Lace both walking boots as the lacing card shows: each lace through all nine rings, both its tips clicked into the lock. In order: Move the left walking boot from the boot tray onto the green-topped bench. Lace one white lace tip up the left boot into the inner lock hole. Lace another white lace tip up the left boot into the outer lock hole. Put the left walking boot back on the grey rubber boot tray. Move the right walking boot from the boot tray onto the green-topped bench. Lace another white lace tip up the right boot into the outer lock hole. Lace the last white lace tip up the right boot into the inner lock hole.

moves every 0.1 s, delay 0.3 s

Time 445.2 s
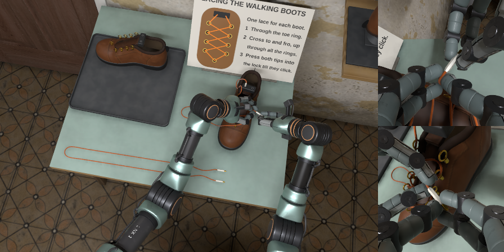C568 R566811380451570552587539530000t500493645i512508647m488503645e572807283 L557810387573565522497534406000t500508646i512494648m488495648e481809312

Rt500496500i500504499m500505500 Lt500490495i500508496m500508496
Lt500489495i500509496m500509496
Rt500497500i500502500m500504501
Rm500504501 Lt500491496i500508497m500507497
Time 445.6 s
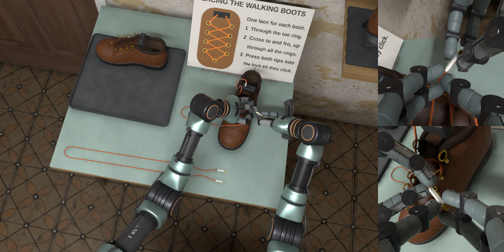C568 R566811380451570552587539530002t500490645i512511646m488506645e572807283 L557810387573565522497534406000t500507646i512495647m488497647e481809312

R502498497m500504501 Lt500494498i500506498m500503499
R504497496 L499498498499500500500i500505498
R508497493500500499500 L498495498496498498500
R510496491500499497500 L497492497493496496500
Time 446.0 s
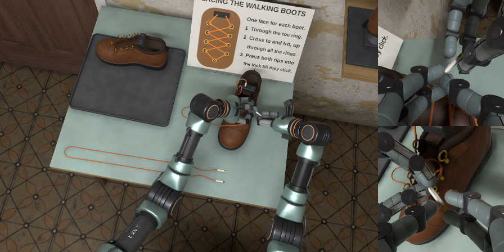C568 R566811380451570552587539530008t500487645i512512646m488511646e572807283 L557810387573565522497534406000t500506646i512495647m488500646e481809312

R510497491501497492500 L496487496488494494500
R509498493502495487500 L495483495483492491500
R507499494502494483500 L494481495481491490500
R506499495503494480500 L494482494480491489500
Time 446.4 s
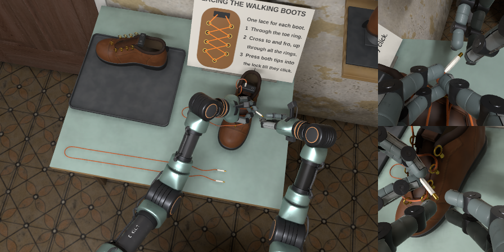C568 R570810377454572552588534532008t500487645i512512646m488512646e574807282 L557807386575564519504524403000t500506646i512495648m488500647e480808313

R505500495503494480500 L495481494479491489500
R505501495502494482500 L494481494480491489500
R504500496502496486500 L495476493483491488500
R502499497501497491500 L496471492487491485500
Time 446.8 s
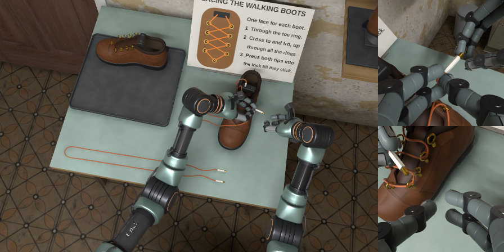C568 R573810375470581550591509540008t500487645i512512646m488512646e570807283 L555800384581557511518493402000t500506646i512495648m488500647e477807316

R501499498 L498461491493491481500
L499454489499491478500
L501448488503491476500
L502446487504491475500
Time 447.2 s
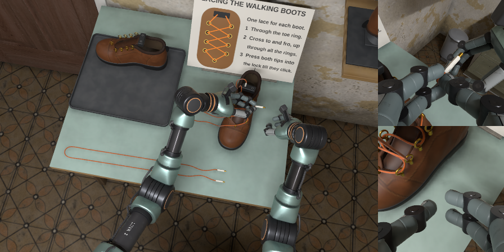C568 R575811374479584550589496545008t500487645i512512646m488512646e568808283 L553788381590542512526470409000t500506646i512495648m488500647e474810316

L502446488504491477500
R500499499500500499500 L502445488504492478500
L502445488503494483500
L501446489502496487500
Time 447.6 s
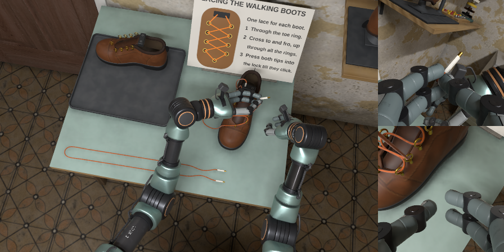C568 R575811374479584550589496545008t500487645i512512646m488512646e568808283 L554765377596510525527463411000t500506646i512495648m488499647e476816311

L501446489501497491500
R499499499 L501447489500497493500
L500448490500498494500
L500449490500498494500
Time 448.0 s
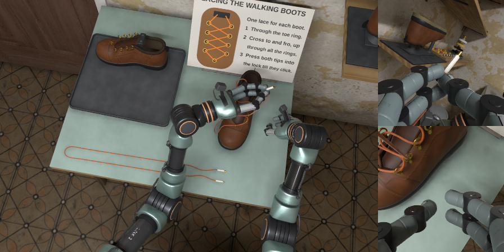C568 R575811374479584550589495545008t500487645i512512646m488512646e568808284 L554745374595491531525460412000t500505646i512495648m488500646e480814309

L497451493500498494500
L493457499500497494500
L482471512500495494500
L471484525500494493500
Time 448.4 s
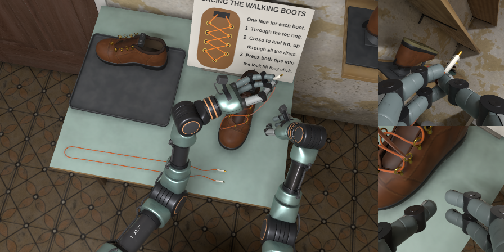C568 R575811374479584550589495545008t500487645i512512646m488512646e568808284 L554722370592483535524456413000t500505646i512495648m488501646e485801313

L461497537500493492500i500506498
L456505543500492492500
L453512543500493493500
L452517537500494494500
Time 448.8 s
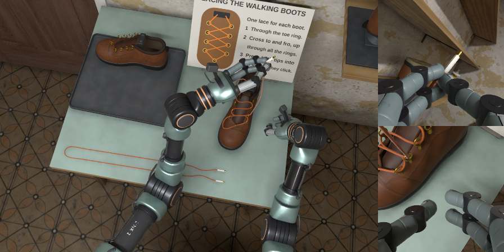C568 R575811374479584550589496545008t500487645i512512646m488512646e568808284 L544713380587474542527453416000t500505646i512495648m488500647e478797319

L450524530
L450531524
L450537519501500501500
L453542516501500503500
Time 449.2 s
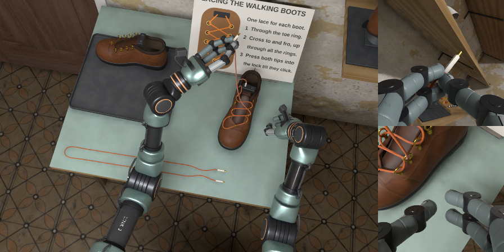C568 R575811374479584550589496545008t500487645i512512646m488512646e568808284 L525721397581468549530451418000t500506646i512495648m488500647e462803324

L461547512501502505500
L471552509500503506500
L481558507500504507500
R500499499 L488561504501505509500
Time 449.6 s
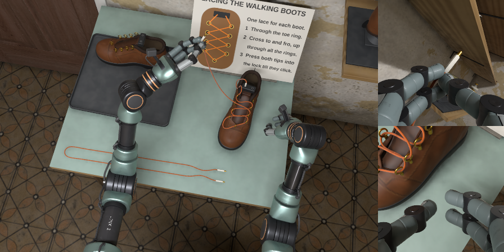C568 R575811374479584550589495545008t500487645i512512646m488512646e568808283 L508735405582470548531452418000t500506646i512495648m488500647e447810325

R497499501 L494562503500507511500
R493498504 L500559502499508512500
R486497510 L510558502498510515500
R480496515499500499500 L520553501497511517500m500503499
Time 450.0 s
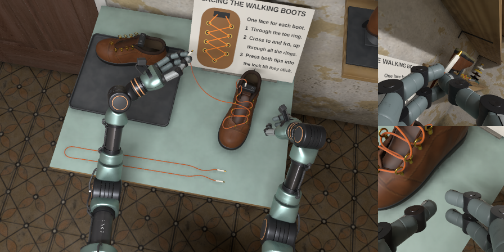C568 R575811374480584549589495545008t500487645i512512646m488512646e568808284 L500761408588479543531457415000t500506646i512495648m488500647e434818321

R473496518498500498500 L528550500496513519500
R469495519498500497500 L531549499496513519500t500493497i500507497
R467495517498499497500 L530543497498512517500m500504498
R467495514499499497500 L528539496500511516500
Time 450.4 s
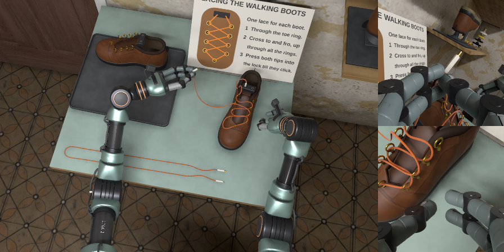C568 R568810380480585548589495545008t500487645i512512646m488512646e564804286 L506785409596500529527461412000t500506646i512495648m488500647e434819320

R471496511499499497500 L527534494503510514500
R479497507499499497500 L525529493506509511500
R488497503500499498500 L524527492507509509500
R495498500 L524526492507509509500
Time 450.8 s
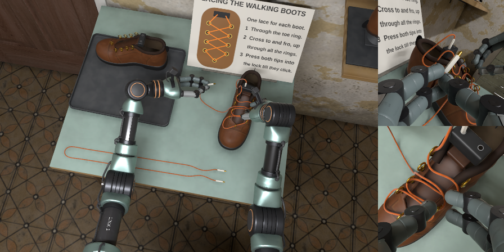C568 R554809389484588545588493546008t500487645i512512646m488512646e554792291 L519806407596525511519467407000t500505646i512496648m488500647e447811324

R499499499 L521523495506506508500t500495498i500506498m500502499
L518521498505505506500
L512515500
L508509500501501501500t500494497
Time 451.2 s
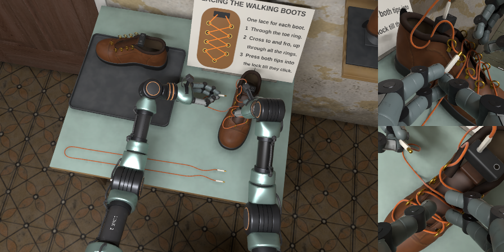C568 R550808390485588545588491547008t500487645i512512646m488512646e552790291 L529818404594535503511479403000t500506646i512495648m488500647e454807325

L504505499
L502500499
hold
L500498498500500501500
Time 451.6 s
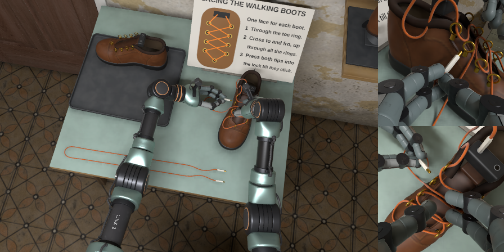C568 R550808390485588545588491547008t500487645i512512646m488512646e552790291 L533823404593537501508481402000t500506646i512496648m488500647e457802326

hold
hold
L500499497
hold
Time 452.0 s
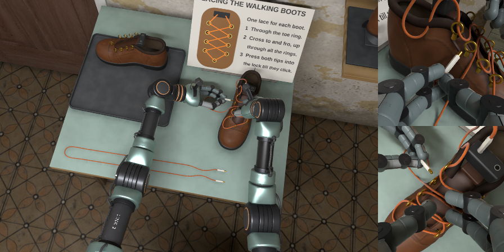C568 R550808390485588545588491547008t500487645i512512646m488512646e552790291 L533823404593538501508481402000t500506646i512496648m488500647e457801327

R501499498
hold
R501499498
R501499498
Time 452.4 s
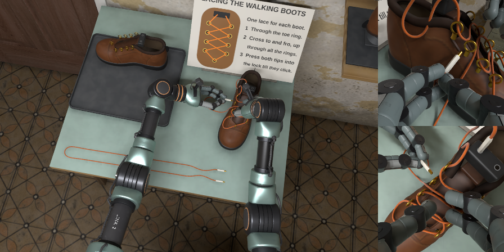C568 R550808390485588545588491547008t500487645i512512646m488512646e552790291 L533823404592538501509481402000t500506646i512496648m488500647e457801327

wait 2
R499501499501501498500 L501498497503500499500
R497503500503502495500 L501498497505501497500
R495504501504502494500 L502499496507502496500
R495504502504502494500 L503497496508502495500
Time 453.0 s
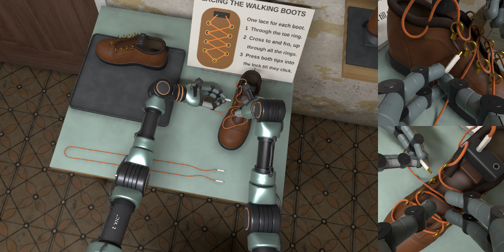C568 R551808390485588545588491547008t500487645i512512646m488512646e553790291 L533823404592538501509481402000t500506646i512496648m488500647e457801327

R498503501502502496500 L505496495506502496500
R499501500 L507495494503501498500
L508493493
R500499499 L509494492
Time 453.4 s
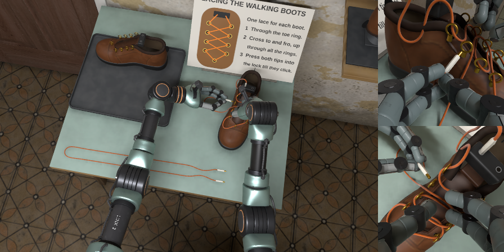C568 R549810391494587549588482544008t500487645i512512646m488512646e548794290 L534823403595532502505491401000t500506646i512496648m488500647e457805325

R500502500 L508494493
R499505502 L508494493
R498507503501500499500 L507494494
R498506503501501498500 L506495495
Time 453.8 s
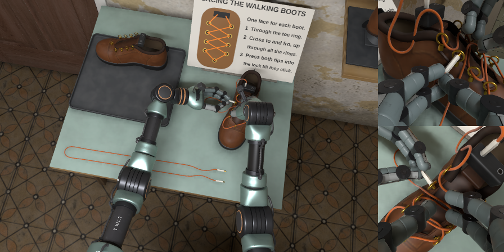C568 R549811392495587549588481543008t500487645i512512646m488512646e548794291 L537821401595531502505492400000t500506646i512496648m488500647e458808324

R498504501
R499501500 L502498497m500504498
R500500499501500500500 Lt500494497i500506497
L502498497t500493497i500507497m500505498
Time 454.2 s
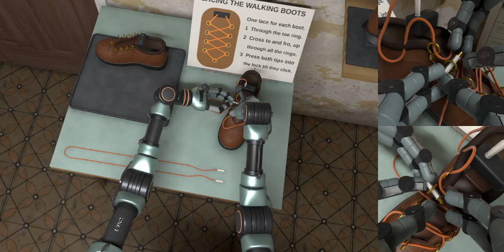C568 R548814394496587549588480542008t500487645i512512646m488512646e547793291 L539819400595531502505492400000t500505646i512496648m488499647e460809323

Lt500492497
Lt500492496i500508496m500506497
Lt500491496i500509496
hold
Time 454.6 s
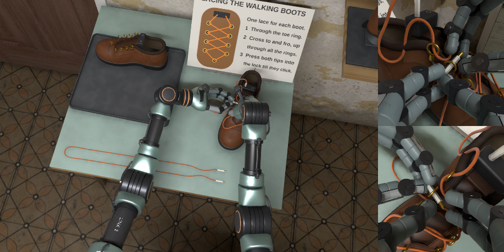C568 R548814394497587550588479542008t500487645i512512646m488512646e547794291 L540819400595531502505492400000t500505646i512496648m488499647e460809323

hold
hold
R501499497501499501500
R501499497502497502500 L501499498501500500500
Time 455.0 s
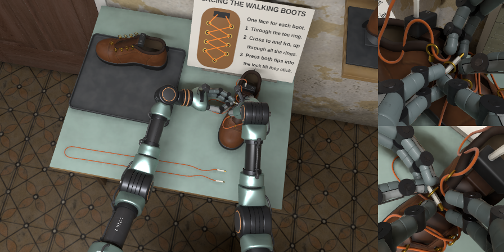C568 R548814394497586550588479542008t500487645i512512646m488512646e547794290 L540819400595531502505492400000t500504645i512496648m488500647e460809323

R501499497502497502500
R500499498502497502500
R500499498502498501500
hold
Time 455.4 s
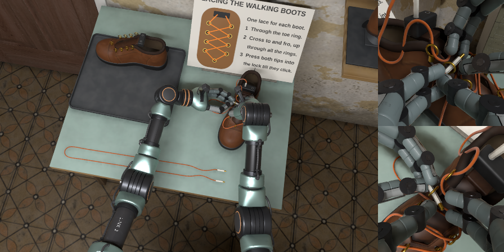C568 R548814394495586551588480543008t500487645i512512646m488512646e547795290 L540819400595531502505492400000t500504645i512496648m488500647e460809323

hold
Rt500504500i500497500m500496500
Rt500505500i500496500
Rt500505500i500496500m500496500
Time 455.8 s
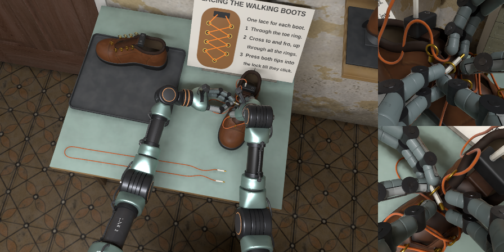C568 R548814393492584553587480545008t500487645i512512646m488512646e547797290 L540819400595531502505493400000t500503645i512496647m488499647e460809323

Rt500505500i500496500m500495500
Rt500505500i500496500
Rt500499500i500501500m500495500 Lt500494498i500507497m500505498
Rt500499499i500500499m500495500
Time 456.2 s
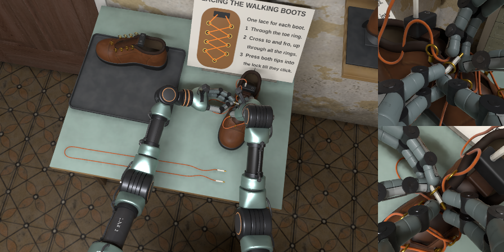C568 R548814393492584553587480545000t500491646i512509646m488508646e547797290 L540819400595531502505493400000t500503645i512496648m488499647e460809323

Rm500495500
Rt500505498i500496499m500499499 Lt500494497
Rt500509497i500494498m500498498 Lt500493496i500508496m500506497
Rt500510496i500493498m500497497 Lt500492496i500509496m500507497
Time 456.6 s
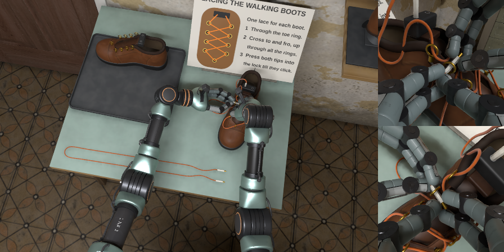C568 R548814393492584553587480545000t500491646i512509646m488503647e547797290 L540819400595531502505493400000t500503646i512496648m488499647e460809323

Lt500493497i500508497m500506497
Rt500508497 Lt500495498i500507497m500505498
Rt500506498i500495498m500498499
Rt500500499i500499499m500503500
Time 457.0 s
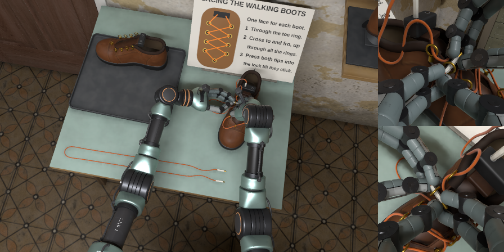C568 R548814393492584553587480545000t500494645i512508646m488502646e547797290 L540819400595531502505493400000t500503645i512496648m488499647e460809323

Rt500494500i500503500m500508501
Rt500493500i500504500m500509501
Rt500493500i500504500 Lt500494497
Rt500497500 Lt500493497i500508497m500506497
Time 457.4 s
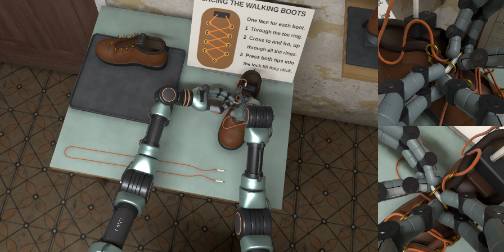C568 R548814393492584553587480545000t500493645i512508646m488504646e547797290 L540819400595531502505493400000t500503645i512496648m488499647e460809323

Ri500501500m500501500 Lt500492496i500509496
Lm500507497
hold
hold
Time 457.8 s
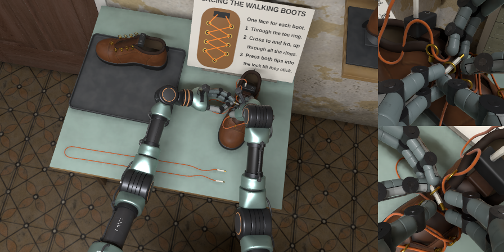C568 R548814393492584553587480545009t500486645i512512646m488512647e547797290 L540819400595531502505493400000t500503645i512496648m488499647e460809323

R500498499499502500500 L500498498497499500500
R500497499498504499500 L500499497494498500500
R500498499498504499500 L500499497490497500500
R500500499499503499500 L500499497489497501500
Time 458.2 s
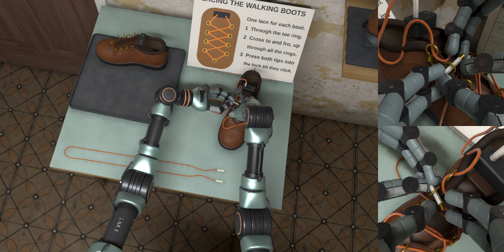C568 R548814393492585553587480545009t500486645i512512646m488512647e547797290 L540819400595531502505492400000t500503645i512496648m488499647e460809323

L500498497491498501500
R500499499 L501498497495499500500
L501498498498499500500
hold
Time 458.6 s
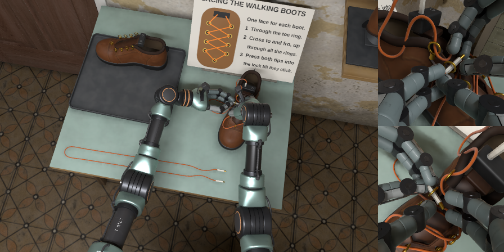C568 R548814394496586551589480541009t500486645i512512646m488512647e547795290 L540819399595532502509479403000t500503645i512496648m488499647e460809323

L501498498500500500500
hold
hold
Rt500503500i500496500m500496500
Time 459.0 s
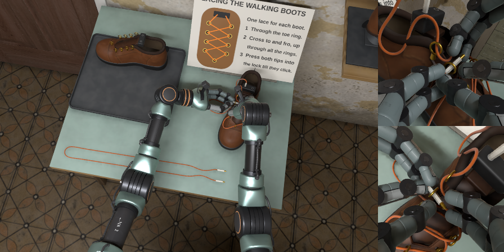C568 R548814394496586551589480541009t500486645i512512646m488512647e546795290 L540819399595533502510476403000t500503645i512496648m488499647e460809323

Rt500504500m500495500
Rt500504500i500495500m500495500
Rt500504500i500495500m500495500
Rt500504500i500495500m500495500
Rt500499500i500500499m500495500
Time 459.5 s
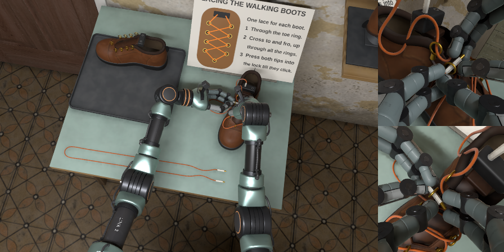C568 R548814394496586551589480541002t500490645i512509647m488508647e546795290 L540819399595533502510476403000t500503645i512496648m488499647e460809323

Rt500501500i500498499m500497500
Rt500504498i500495498m500498498
Rt500508497i500492498m500496498
Rt500509496i500492497m500496497
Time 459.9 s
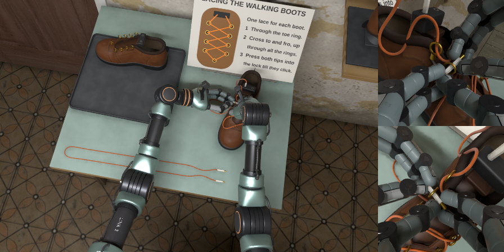C568 R548814394496586551589480541000t500490646i512508647m488503647e546795290 L540819399595533502510476403000t500503645i512496648m488499647e460809323

Rt500508497
hold
Rm500497499 Lt500494497i500507497m500505497
Lt500499499i500502498m500499499
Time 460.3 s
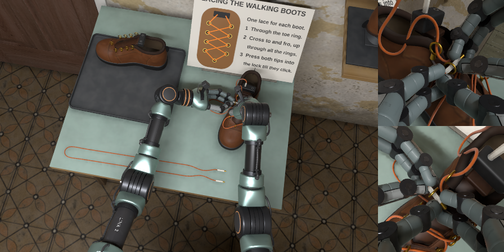C568 R548814394496586551589480541000t500493645i512507647m488501645e546795290 L540819399595533502510476403000t500503645i512496648m488499647e460809323

Lt500506500i500496499m500493500
Lt500508500i500494499m500491500
Lt500509501i500494500
Lt500509502i500495500
Lt500508502
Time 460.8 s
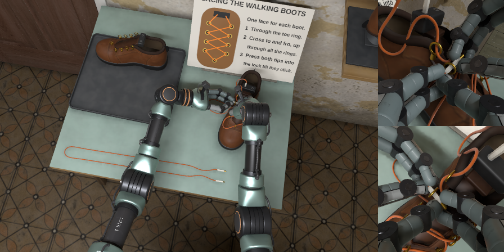C568 R548814394496586551589480541000t500493645i512507647m488501646e546795290 L540819399595532501510476403000t500504644i512495647m488497646e460809323

Lt500505502i500499500
R502499498499500501500 L499499497t500505502i500501500
R503498497499499501500 L496498497i500501500
R506495496 L492498498
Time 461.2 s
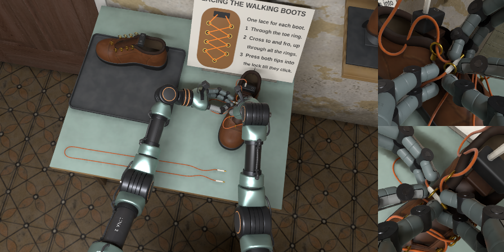C568 R548814394496586551589480541000t500493645i512507647m488501646e546795290 L540819399595532502510476403004t500510644i512489647m488490647e460809323

R508494494501500500500 L486496500t500499500
R508493494 L483496500t500506499i500491500m500491500
R506494495 L485496499t500513499i500484500m500484500
R505495497500500499500 L490497499
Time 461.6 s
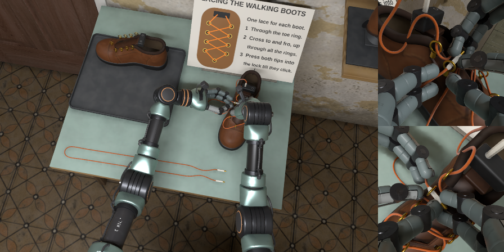C568 R549813393495586550589481542000t500493645i512507647m488502646e548795290 L537819399595533501510476403007t500514646i512490647m488490647e458810323

R503497497 L495498499
hold
hold
hold
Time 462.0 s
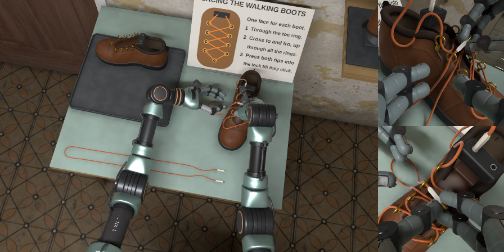C568 R552812392495586551589480542000t500493645i512507647m488501646e548796290 L532818400595533502510476403029t500524645i512478647m488478647e455811323

hold
hold
L501498498
hold
L501498498
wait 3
R501497498 L501496498502501502500
